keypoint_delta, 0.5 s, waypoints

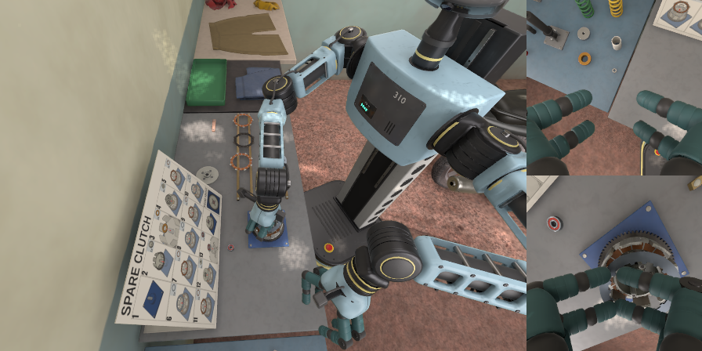R 24 684 301, -5 100 -6, 53 8 84, 5, tips 19 -11 110, 19 10 110, -19 6 108, -19 -5 106. L 128 555 59, -36 89 -29, -43 12 90, 41, tips 19 28 113, 19 -28 113, -19 -28 113, -19 28 113. Base. Camera 1450, 3 81 58, 100 -4 0

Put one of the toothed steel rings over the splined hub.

R509518504483496497478498489t500510493i500488491m500492494r500504498 L500500500502500496498501504t500500500i500500500m500499500r500500500 B500500500
